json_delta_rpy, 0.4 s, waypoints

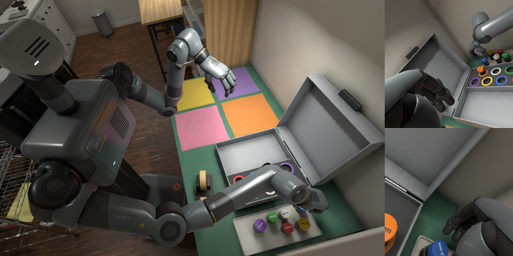R 774 -90 835, 1 -9 -100, 99 14 0, 43, tips 17 17 124, 26 76 125, 6 76 125, -13 40 66. L 461 257 1059, 16 -7 -98, -89 42 -17, 48, tips 16 -15 123, 26 -79 125, 6 -80 125, -15 -79 121. Base. Camera 495 -309 1599, -18 57 -80, 98 13 -13

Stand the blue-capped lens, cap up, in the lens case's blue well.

{"right": {"position": {"x": 0.8, "y": 0.9, "z": -18.8}, "rotation": {"roll": 0.1, "pitch": -0.1, "yaw": -0.2}, "grip": 0.45, "thumb": {"thumb_x": 0.1, "thumb_y": -0.2, "thumb_z": 0.0}, "index": {"index_x": 0.3, "index_y": 0.0, "index_z": 0.0}, "middle": {"middle_x": 0.0, "middle_y": -0.5, "middle_z": -0.1}, "ring": {"ring_x": -0.2, "ring_y": 0.0, "ring_z": 0.1}}, "left": {"position": {"x": 0.1, "y": 0.1, "z": -0.1}, "thumb": {"thumb_x": 0.1, "thumb_y": 0.3, "thumb_z": 0.0}, "index": {"index_x": -0.2, "index_y": 0.5, "index_z": 0.0}, "middle": {"middle_x": 0.0, "middle_y": 0.6, "middle_z": 0.0}, "ring": {"ring_x": 0.2, "ring_y": 0.5, "ring_z": 0.1}}}
